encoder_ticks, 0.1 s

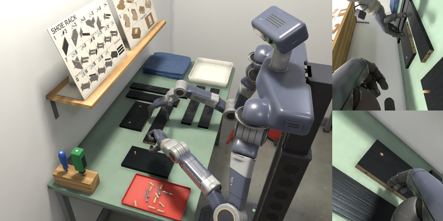R joints 21 23 -31 89 5 -73 11, 559 -180 59, 0 1 -100, 100 0 0, 92, tips 15 -7 124, 21 100 125, 4 100 125, -12 101 122, -28 101 104. L joints 82 45 -106 114 48 -29 -57, 495 127 151, 76 -1 -65, -20 95 -24, 7, tips 18 -31 106, 18 -63 108, 6 -44 74, -10 -40 66, -21 -39 60. Torso joints 611. Base. Camera 131 1002 1093, 24 -75 -62, -95 -31 0
2288,2313,1699,3066,2110,1221,2178,92,15,-7,124,21,100,125,4,100,125,-12,101,122,-28,101,104,2982,2555,843,3346,2591,1721,1404,7,18,-31,106,18,-63,108,6,-44,74,-10,-40,66,-21,-39,60,611,0,0,2048

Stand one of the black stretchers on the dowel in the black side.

2288,2313,1699,3064,2109,1222,2179,92,15,-7,125,21,100,125,4,100,125,-12,101,122,-28,101,105,3090,2559,800,3412,2633,1696,1457,7,18,-31,106,18,-63,108,6,-43,74,-10,-40,65,-21,-39,60,611,0,0,2048
